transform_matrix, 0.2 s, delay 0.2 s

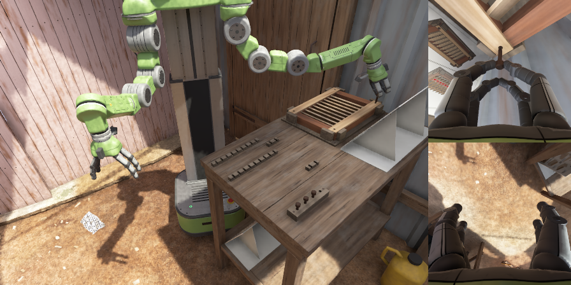R 542 -320 122, 0 0 -100, 15 99 0, 126, tips 18 -74 147, 18 74 147, -18 74 147, -18 -74 147. L 197 875 114, 9 46 -88, -98 18 0, 9, tips 19 12 146, 18 -13 146, -18 -6 146, -18 4 146. Base. Camera 1262 -18 722, -81 5 -59, 12 99 -7
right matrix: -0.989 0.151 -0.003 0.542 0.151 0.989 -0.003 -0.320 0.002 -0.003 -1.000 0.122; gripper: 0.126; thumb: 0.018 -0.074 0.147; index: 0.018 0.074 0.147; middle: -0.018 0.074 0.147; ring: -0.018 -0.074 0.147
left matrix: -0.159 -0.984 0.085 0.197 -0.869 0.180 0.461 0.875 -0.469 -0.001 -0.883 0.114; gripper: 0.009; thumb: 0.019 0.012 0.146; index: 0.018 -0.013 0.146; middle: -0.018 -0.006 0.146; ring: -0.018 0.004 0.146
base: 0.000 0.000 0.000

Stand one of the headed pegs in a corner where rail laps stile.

right matrix: -0.989 0.151 -0.003 0.543 0.151 0.989 -0.002 -0.320 0.002 -0.003 -1.000 0.121
left matrix: -0.158 -0.984 0.085 0.198 -0.869 0.180 0.461 0.876 -0.469 -0.001 -0.883 0.103; gripper: 0.000; thumb: 0.019 -0.009 0.134; index: 0.018 0.016 0.130; middle: -0.018 0.023 0.127; ring: -0.018 -0.025 0.127
